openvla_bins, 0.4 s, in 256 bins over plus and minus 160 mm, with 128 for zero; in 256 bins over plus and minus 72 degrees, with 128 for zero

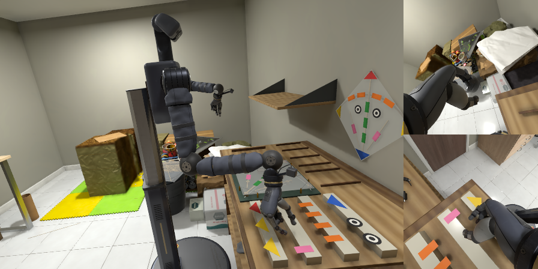R 287 305 667, 62 78 6, -75 61 -24, 16, tips 15 25 125, 15 68 125, 7 44 74, -10 41 66, -22 39 59. L 133 -156 1544, 11 96 27, 19 25 -95, 33, tips 15 -23 125, 24 -71 126, 6 -71 125, -10 -40 66, -21 -39 59. Base. Camera 1427, -11 -96 -27

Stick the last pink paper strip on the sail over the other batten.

132 153 98 136 166 133 43 128 128 128 128 128 128 128 128 128 128 128 128 128 128 128 128 128 128 128 128 128 87 128 128 128 128 128 128 128 128 128 128 128 128 128 128 128 128 128 128
